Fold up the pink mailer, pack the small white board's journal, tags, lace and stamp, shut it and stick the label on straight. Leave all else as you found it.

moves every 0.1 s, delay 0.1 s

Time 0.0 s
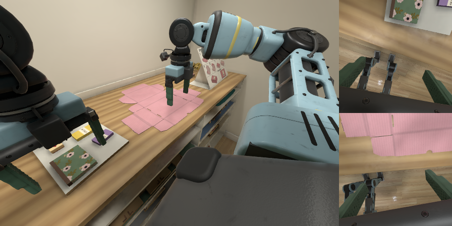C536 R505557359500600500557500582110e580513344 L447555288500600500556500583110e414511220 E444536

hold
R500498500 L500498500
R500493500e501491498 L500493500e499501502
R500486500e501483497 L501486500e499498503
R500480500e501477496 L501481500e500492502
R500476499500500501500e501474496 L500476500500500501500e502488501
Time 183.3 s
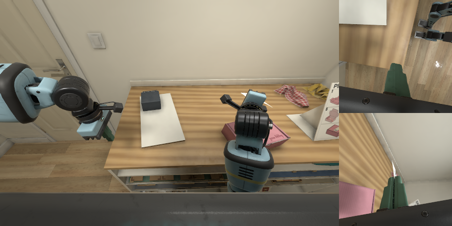C546 R578575350549524584512403521000e554623257 L440600316511599500499500400000e370524280 E500546

B499461499
B499462500
B499462500
B499463499
B498463499
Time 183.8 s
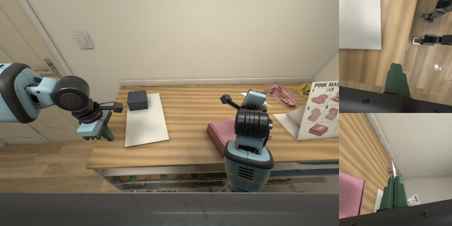C546 R578575350549524584512403521000e554623257 L440600316511599500499500400000e370524280 E500546

B498464499
B499465499
B499466499
B499467500
B499468500
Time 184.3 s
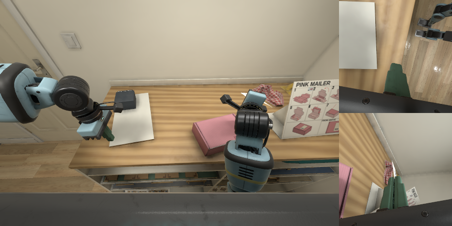C546 R578575350549524584512403521000e554623257 L440600316511599500499500400000e370524280 E500546

B499469499
B499470499
B499471500
B499472500
B499473499
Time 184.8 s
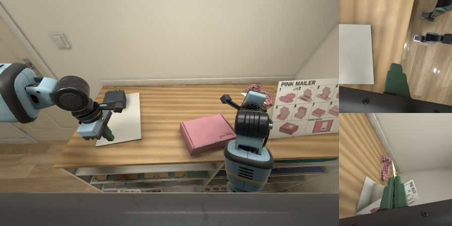C546 R578575350549524584512403521000e554623257 L440600316511599500499500400000e370524280 E500546

B499474499
B499476500
B499477500
B500478499
B500480499
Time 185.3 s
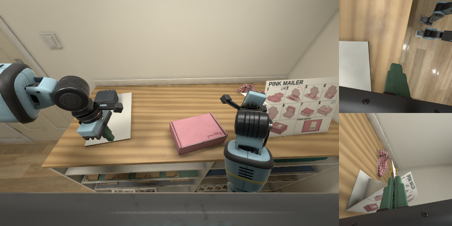C546 R578575350549524584512403521000e554623257 L440600316511599500499500400000e370524280 E500546

B499481500
B499482500
B499484500
B500485500
B500487500
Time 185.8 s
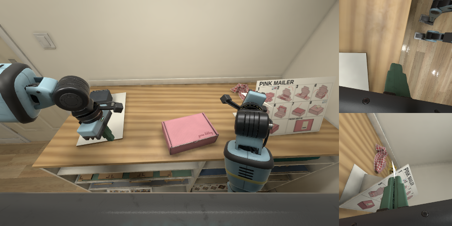C546 R578575351549524584512403521000e554623257 L440600316511599500499500400000e370524281 E500546

B500488499
B499490499
B499491500
B500493500
B500494500
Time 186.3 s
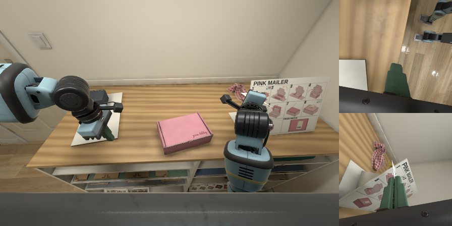C546 R578575351549524584512403521000e554623257 L440600316511599500499500400000e370524280 E500546

B500495500
hold
hold
hold
hold
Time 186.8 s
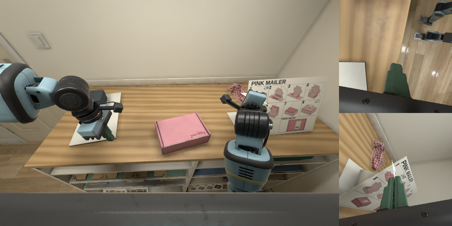C546 R578575351549524584512403521000e554623257 L440600316511599500499500400000e370524280 E500546

hold
hold
R491504503500492501500
R481508507501485502500
R479509508501482503500
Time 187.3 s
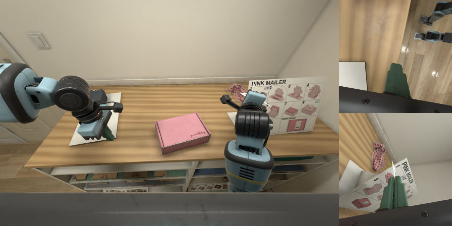C546 R577575351545524586512403521000e555623256 L440600316511599500499500400000e370524280 E500546

R479509507501482503500
R478509507500482503500
R477509507500482503500
R478509506501481503500
R479509504501481502500
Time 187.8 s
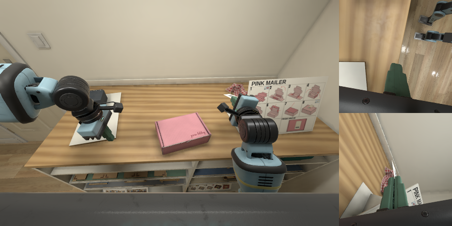C546 R564580355513525596509403524000e564625252 L440600316511599500499500400000e370524280 E500546

R479509503501482502500
R478510502501482503500e522498494
R479510500500482503500e523497494
R480510498500482503500e526495495
R480509497501481503500e528493495
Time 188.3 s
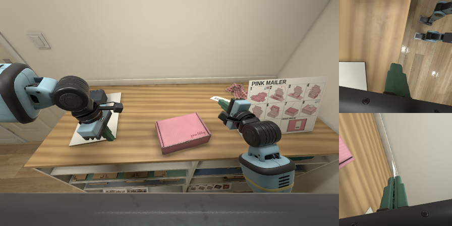C546 R553585357478523595505403525000e577624248 L440600316511599500499500400000e370524280 E500546

R480510495501481502500
R481510493501482502500
R481511492500482503500
R481510491500482503500
R481510489501481503500 L503501502
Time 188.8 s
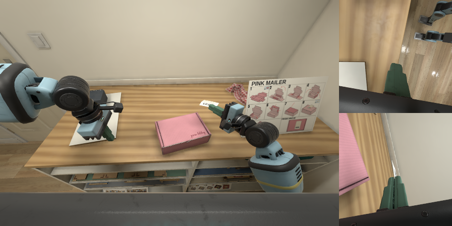C546 R542591354447520582501403525000e592619246 L440600316511599500499500400000e370524280 E500546

R482511488501481503500e521488501 L516504513500496497500
R484511487500482503500e514491503 L531508525501492495500
R484511487500482502500 L538511531501491494500
R483512487501482502500 L539511532501491494500
R483510487501482503500 L538510531501491493500
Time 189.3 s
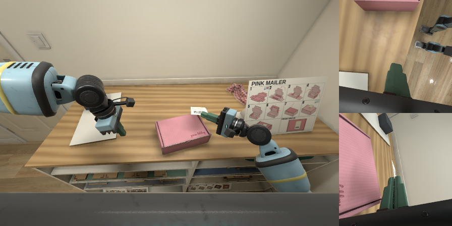C546 R532597347421517559497403523000e602614247 L451603325516599502509500400000e378525290 E500546

R482510486500481503500 L539510531501491493500e529507524
R483510486500481503500 L538510531501490493500e531507522
R485510487501483503500 L536509529502491494500
R491505492501490502500 L522505518502495496500
R497503496500496500500 L507503506
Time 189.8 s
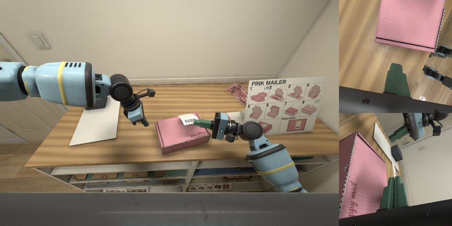C546 R523602340405511530495402520000e598614252 L472608342527596507526500403000e394530302 E500546

hold
hold
R498501504495500498500 L519501507
R497502507490500497500 L538502514
R497502508489500497500 L546502517e544505518
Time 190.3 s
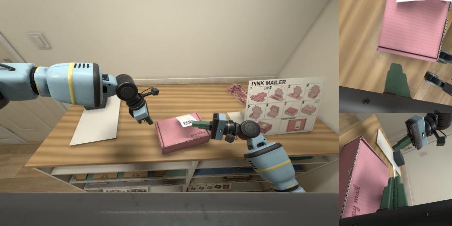C546 R522603340404512526494402521000e598614254 L474609344528596508527500404000e399531305 E500546

R497503506489500497500 L545502517e544504515
R499510499487500496500 L545501515e545507512
R502517493486500496500 L544501515e545510509
R502516493489500497500 L545501516e546511507
R501514496491500498500 L542506515e545513505
